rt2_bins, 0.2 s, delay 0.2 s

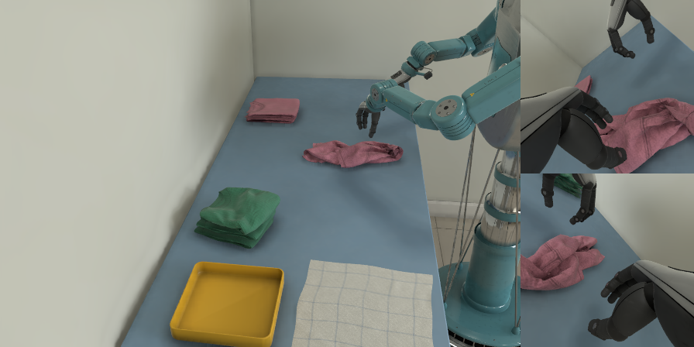R 405 -254 142, 0 0 -100, 98 18 0, 39, tips 15 20 125, 21 74 125, 4 74 125. L 488 -50 143, 4 -6 -100, -44 89 -8, 44, tips 15 -17 124, 21 -76 125, 4 -76 125. Base. Camera 527 1619 966, 17 -84 -52, -98 -18 -4

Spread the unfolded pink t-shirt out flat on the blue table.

0 128 124 128 129 129 131 152 128 128 128 128 128 128 128 128 128 124 116 117 133 132 112 138 128 128 128 128 128 128 128 128 128 128 128 128
